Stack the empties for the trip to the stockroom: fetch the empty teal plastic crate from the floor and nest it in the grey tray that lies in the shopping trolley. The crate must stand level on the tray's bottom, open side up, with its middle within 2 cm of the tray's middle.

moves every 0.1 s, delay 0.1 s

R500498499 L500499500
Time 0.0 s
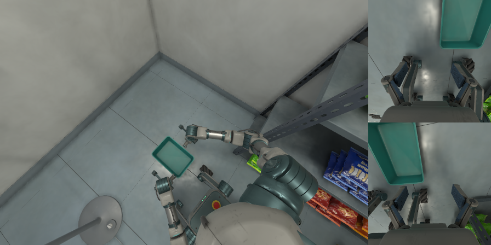C569 R509743309499600500568500573096e587674292 L473745239500600500568500573096e499688164 E453569

E509500
E531500
L500498499 E562500
E594500
E621500
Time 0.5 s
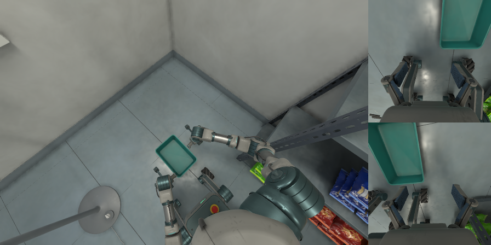C569 R521743306499600500579501561096e595674277 L473745243500600500579500562096e488688165 E462569

E638500
E642500
E634500
E615500
E584500
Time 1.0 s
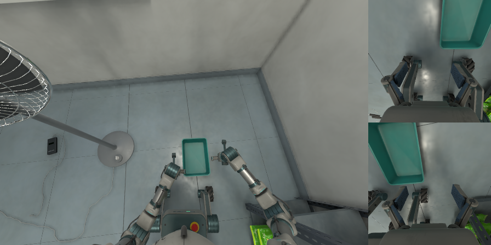C569 R562743274499600500600501493096e598674203 L484745258500600500600500494096e443688190 E504569

E549500
hold
hold
hold
hold
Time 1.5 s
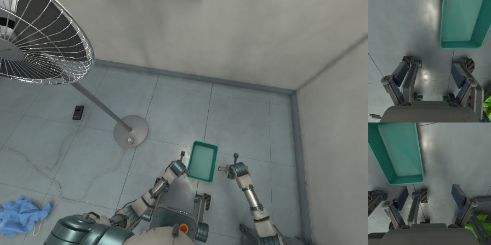C569 R568743258500600501596501471096e587674181 L489745261500600500596500471096e433688204 E517569

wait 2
R497502498 L488504500500499500460
R494506496 L475510500500498501460
R490509494 L462515500501498501460
R488511493 L454518500501497501470
R487513492 L449521500501496502500
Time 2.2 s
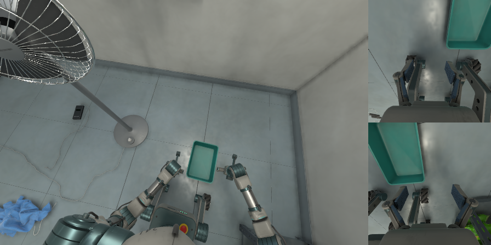C569 R566746257500600500596501471096e586675180 L480749261498600500596502473063e427687202 E517569

R486513492 L449521501501496502500
R486513492 L449520501500497502500
R487513492 L449520501500497502500
R487513492 L450520500501496502500
R487513492 L449521500501496502500
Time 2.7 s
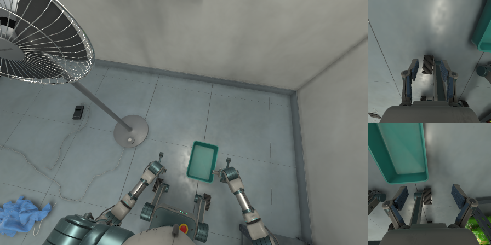C569 R559754253500600500596500471096e581678178 L452761261495600501598505479052e411685198 E517569

R487512492500500499500 L450520501501497502500
R487513492 L449520500500497502500
R487513492 L450520500500496502500
R487513492 L450520500501496502500
R487513492 L449520500501497502500
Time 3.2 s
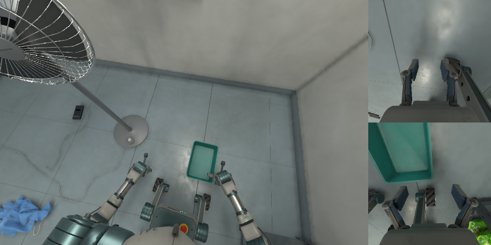C569 R552762248500600500596500471096e576681177 L424773262491600501599509487052e400681197 E517569

R488512492 L452519500501497502500
R490509494 L461515501501497502500
R493506495 L473509500
R496503497 L486504500500499501500
L495500500
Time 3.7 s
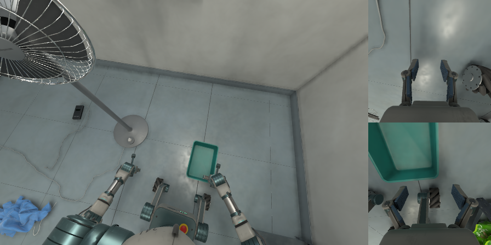C569 R547769245500600500596500471096e572682175 L402783262488599501599512492052e393679200 E517569

hold
hold
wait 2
R501498500 L501498499
L501497499
R500498500
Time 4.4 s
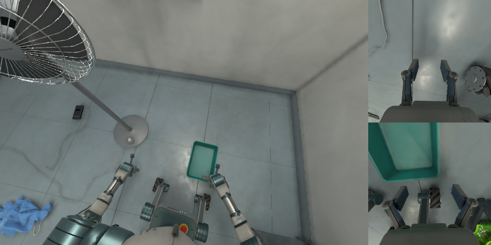C569 R546769245500600500596500471096e572683175 L401783262488599501599512492052e393679200 E517569

R500498500
hold
hold
B500500499
B499501494
B497502488
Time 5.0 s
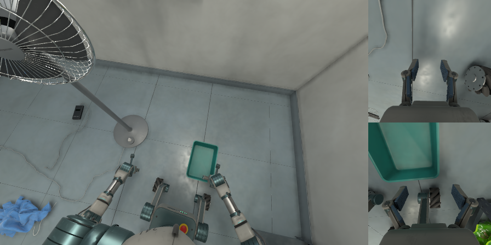C569 R546769245500600500596500471096e572682176 L401783262488599501599512492052e393679200 E517569

B496503482
B495504476
B494505470
B493507464
B491508459
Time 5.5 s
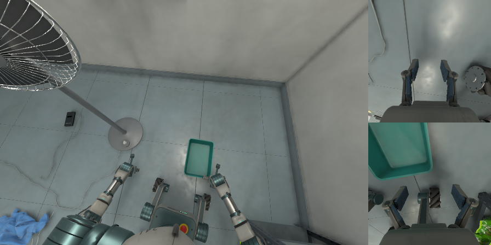C569 R546769245500600500596500471096e572682175 L400783262488599501599513492052e393679200 E517569

B490508453
B489509448
B489510442
B488511438
B487512435
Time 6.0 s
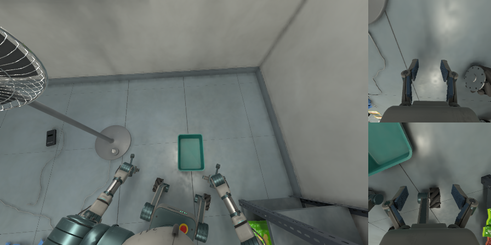C569 R546769245500600500596500471096e572682175 L400783262488599501599513492052e393679200 E517569

B486513431
B485513428
B485513424
B484514421
B484515420
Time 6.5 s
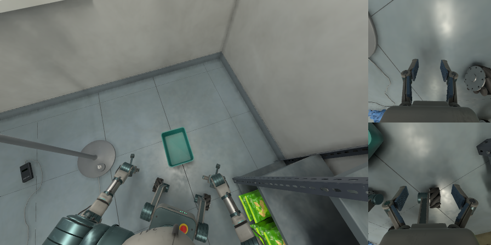C569 R546769245500600500596500471096e572683179 L400783262488599501599513492052e393679198 E517569

B484515419
B484515418
B483515417
B483515416
B483516416
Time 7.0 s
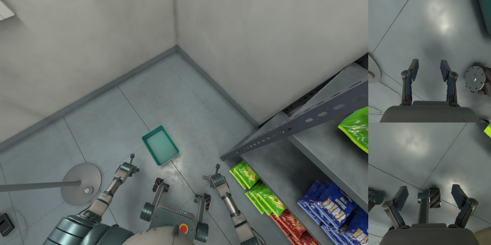C569 R546769245500600500596500471096e572682179 L400783262487599501599513492052e393679198 E517569

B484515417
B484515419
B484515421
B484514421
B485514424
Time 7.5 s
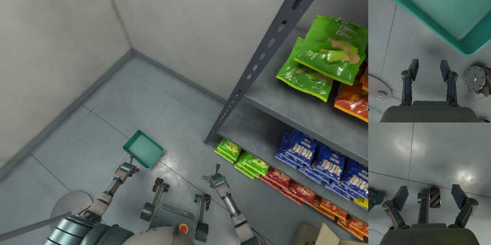C569 R546769245500600500596500471096e572683179 L400783262487599501599513492052e393679199 E517569

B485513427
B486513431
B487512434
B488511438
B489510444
